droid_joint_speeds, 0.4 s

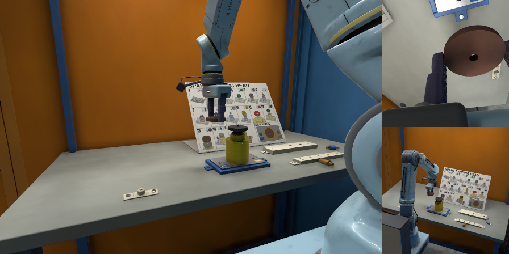R joints -22 21 -25 113 -3 56 67, 498 21 157, 0 0 -100, -100 2 0, 56. Torso joints 520. Camera -29 265 229, 93 -31 -18, -32 -95 -1

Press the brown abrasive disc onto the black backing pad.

[0.33, 0.01, -0.04, -0.05, -0.03, 0.06, -0.43, 0.35, 0.000]
